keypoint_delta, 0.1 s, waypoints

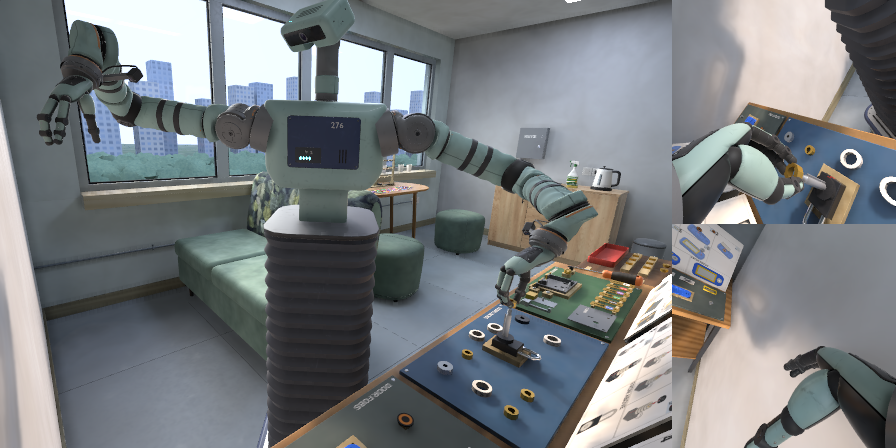R -470 22 645, 0 100 0, -3 0 -100, 81, tips 13 -10 103, 18 89 104, 3 90 105. L 360 304 625, 0 100 0, 92 1 39, 13, tips 13 -26 104, 20 -52 105, 5 -50 105. Base. Camera 421, 1 25 97, 100 -4 0

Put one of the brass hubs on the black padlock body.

R499500500501500501501501501 L500500499487499496511499506t501488497i499506498m500506497 B500500499
